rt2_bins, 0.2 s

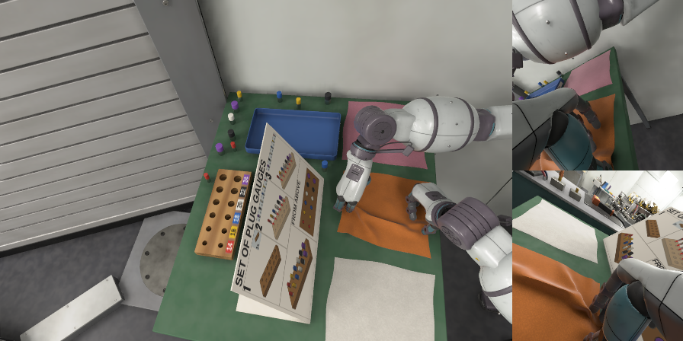R 760 -245 21, 6 0 -100, 58 82 4, 30, tips 21 13 153, 30 67 156, 6 61 154. L 576 -194 20, 4 0 -100, -15 99 -1, 43, tips 21 -16 154, 30 -98 154, 6 -60 154. Base. Camera 911 193 945, 10 -53 -84, -99 3 -14

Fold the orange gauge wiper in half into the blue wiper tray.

0 128 128 128 128 128 128 255 130 151 123 127 113 122 129 120 125 128 128 128 128 128 128 196 128 127 129 128 128 128 128 128 128 128 128 128
